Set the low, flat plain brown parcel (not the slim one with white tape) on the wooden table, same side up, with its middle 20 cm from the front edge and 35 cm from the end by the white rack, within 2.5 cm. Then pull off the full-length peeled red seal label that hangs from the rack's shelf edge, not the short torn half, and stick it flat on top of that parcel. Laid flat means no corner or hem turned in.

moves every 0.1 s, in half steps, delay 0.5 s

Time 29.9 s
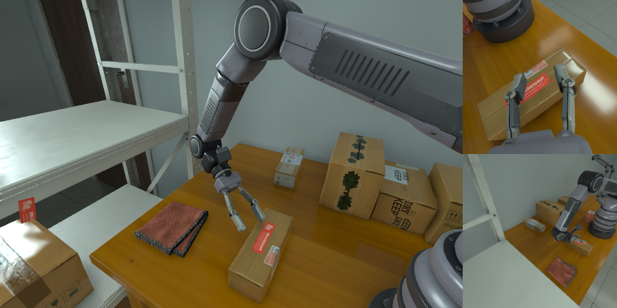C526 R509577334548554431418500443043

hold
hold
hold
hold
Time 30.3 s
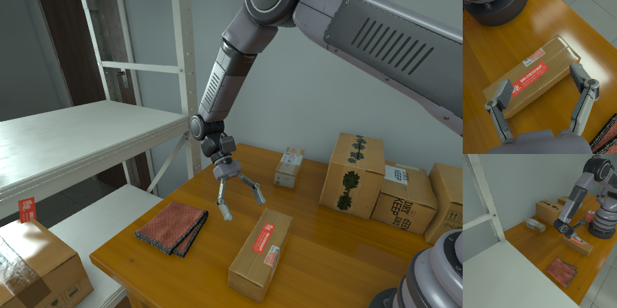C526 R508573336542567439418500443082

hold
hold
hold
hold
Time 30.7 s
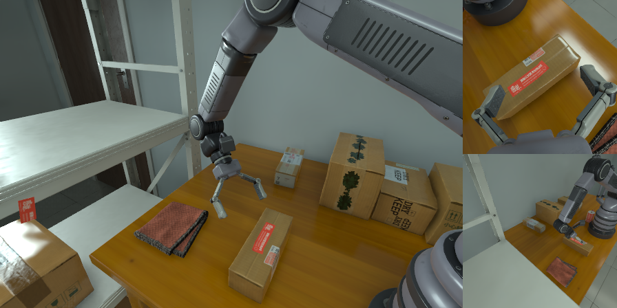C526 R507573336543567439418500443092

hold
hold
hold
hold
